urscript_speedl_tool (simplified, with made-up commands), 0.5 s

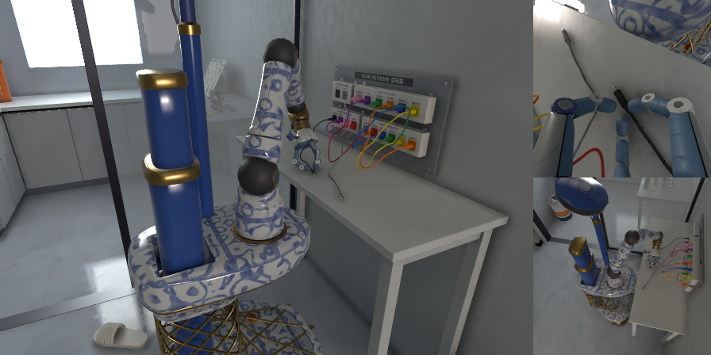R 163 429 1094, 22 79 -57, -29 61 74, 19, tips 0 -18 133, 15 9 133, -15 9 133. Base. Camera 443, 0 39 92, 100 1 0

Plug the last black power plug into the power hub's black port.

speedl(in_tool([0.003, 0.000, 0.015, 0.00, 0.00, 0.00]), a=5)
rq_move(222)
set_thumb([0.000, 0.000, 0.000])
set_index([0.000, 0.000, 0.000])
set_middle([0.000, 0.000, 0.000])
set_base([0.000, 0.000, 0.000])
